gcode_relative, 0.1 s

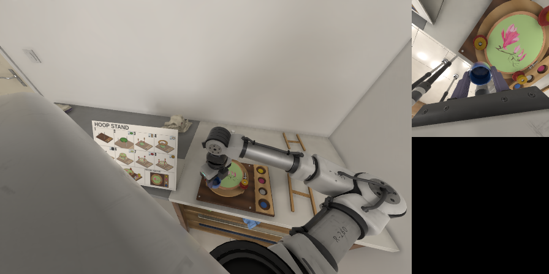R 483 195 144, 1 0 -100, 98 -21 1, 46. Base. Camera 236 51 645, 58 45 -68, 61 -79 0

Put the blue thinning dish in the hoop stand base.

G91 G1 X9.9 Y-20.9 Z1.8 A0.0 B0.0 C0.0 S36.1
